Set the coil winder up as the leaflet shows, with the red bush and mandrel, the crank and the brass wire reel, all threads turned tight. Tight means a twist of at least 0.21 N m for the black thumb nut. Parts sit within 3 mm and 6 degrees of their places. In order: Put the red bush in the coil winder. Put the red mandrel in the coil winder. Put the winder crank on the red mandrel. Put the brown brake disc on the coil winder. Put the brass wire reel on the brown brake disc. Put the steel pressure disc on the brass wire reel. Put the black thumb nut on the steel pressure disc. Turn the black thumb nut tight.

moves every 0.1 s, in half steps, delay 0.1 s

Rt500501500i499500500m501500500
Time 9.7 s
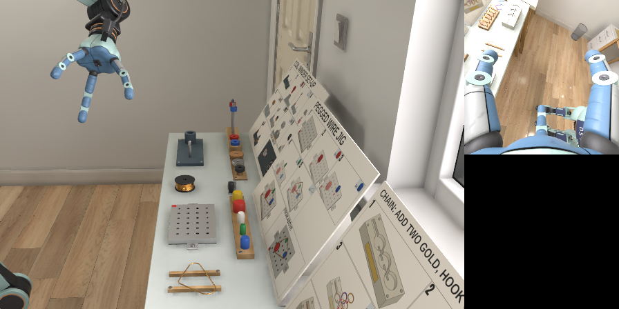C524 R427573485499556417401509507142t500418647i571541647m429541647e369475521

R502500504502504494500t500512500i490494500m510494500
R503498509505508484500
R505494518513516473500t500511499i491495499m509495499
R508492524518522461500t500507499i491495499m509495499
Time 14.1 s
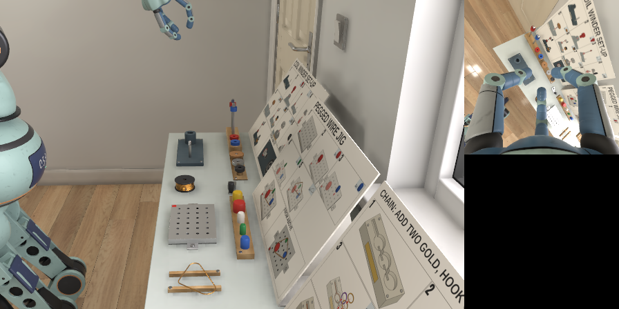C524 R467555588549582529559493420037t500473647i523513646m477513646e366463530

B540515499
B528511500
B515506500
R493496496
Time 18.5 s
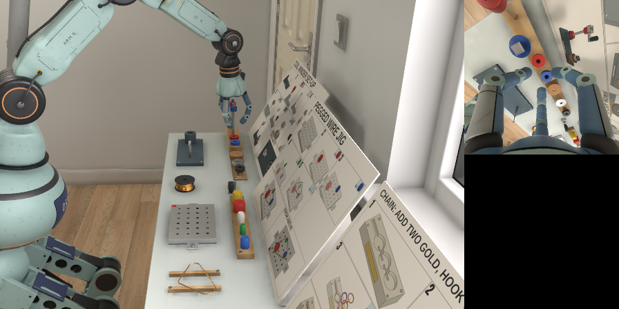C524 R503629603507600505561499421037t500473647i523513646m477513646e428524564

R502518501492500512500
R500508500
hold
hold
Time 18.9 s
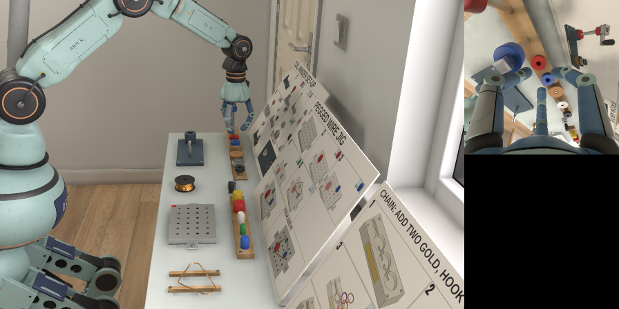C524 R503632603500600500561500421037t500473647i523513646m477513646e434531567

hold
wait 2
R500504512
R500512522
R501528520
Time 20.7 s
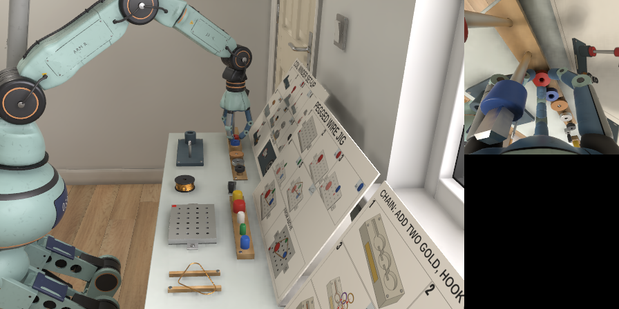C524 R504641607500600500561500421025t500480646i518510647m482510646e437536571

hold
hold
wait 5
R498484499
R498462499
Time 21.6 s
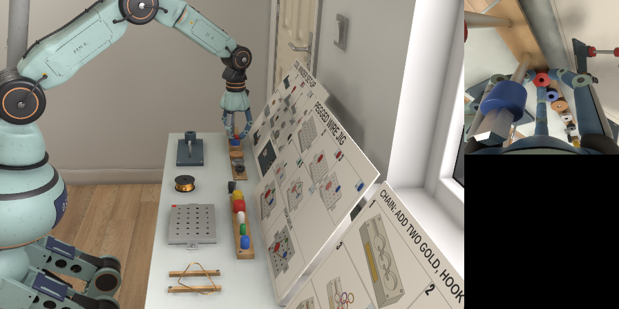C524 R504641607500600500561500421024t500480646i518510647m483510646e437536571

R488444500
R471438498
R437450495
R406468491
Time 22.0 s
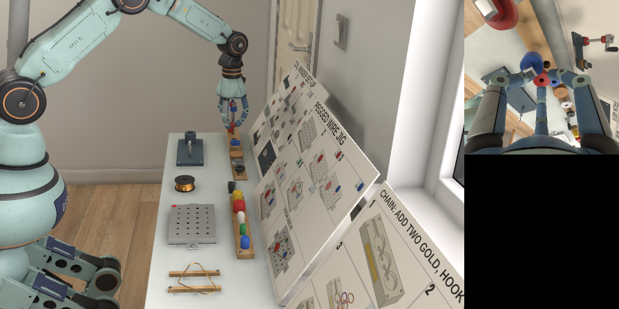C524 R499629607501600500561500421023t500480646i517510646m482510646e432530569

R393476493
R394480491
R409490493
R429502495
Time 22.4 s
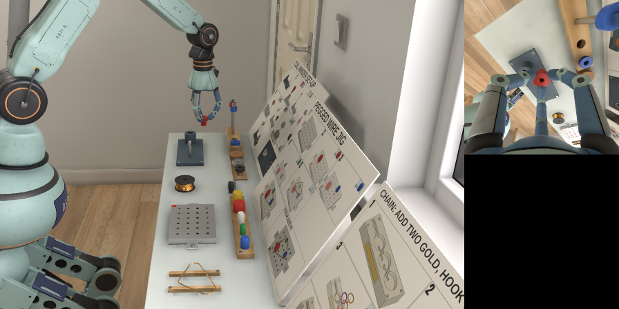C524 R477624605501600500561500421023t500480646i517510646m482510646e418516564

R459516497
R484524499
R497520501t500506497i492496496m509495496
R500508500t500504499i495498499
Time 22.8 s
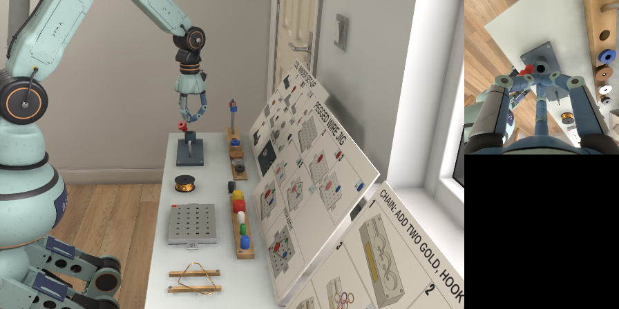C524 R469628605500600500561500421000t500490642i506502640m493504640e414512562

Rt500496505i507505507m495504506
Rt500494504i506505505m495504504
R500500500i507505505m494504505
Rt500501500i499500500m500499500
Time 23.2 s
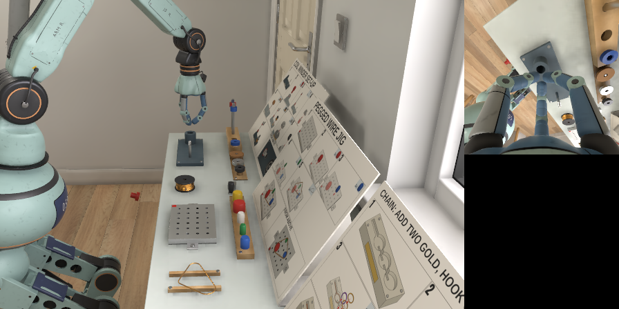C524 R469628605500600500561500421009t500486646i510506645m490506645e414513563

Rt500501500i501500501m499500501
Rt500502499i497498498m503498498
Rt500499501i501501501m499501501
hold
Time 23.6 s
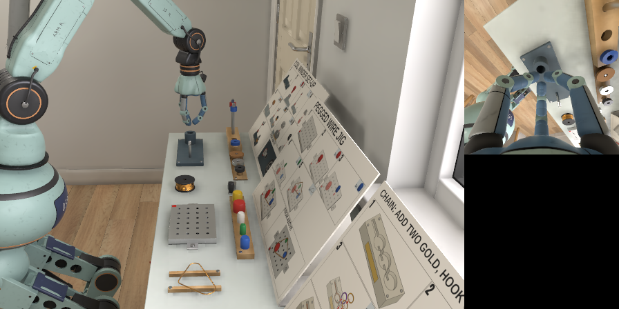C524 R469628605500600500561500421008t500487645i510506645m489506645e414513563

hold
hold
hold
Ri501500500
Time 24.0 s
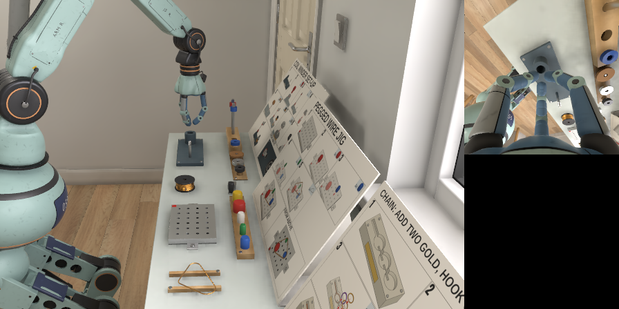C524 R469628605500600500561500421011t500486647i511507646m488507646e414513563

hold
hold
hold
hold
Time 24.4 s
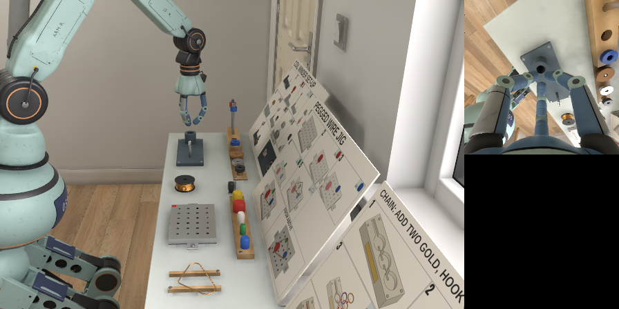C524 R469628605500600500561500421012t500486647i512507646m488507646e414513563

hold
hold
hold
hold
